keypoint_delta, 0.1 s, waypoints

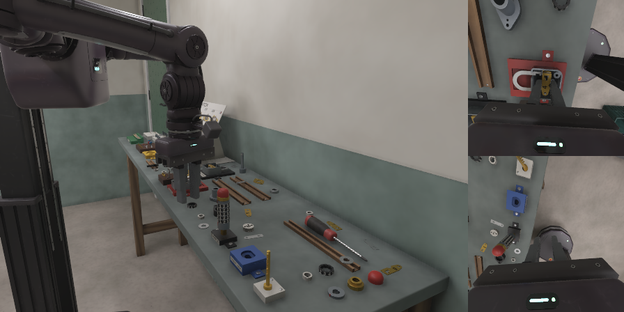R -95 240 607, 0 100 0, -69 0 -72, 23. L -190 369 1079, 2 100 -3, -90 0 -43, 18. Base. Camera 411, 0 26 97, 100 1 0

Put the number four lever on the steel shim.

R501500499498500501498500500 L502506496500500508492500504 B500500500
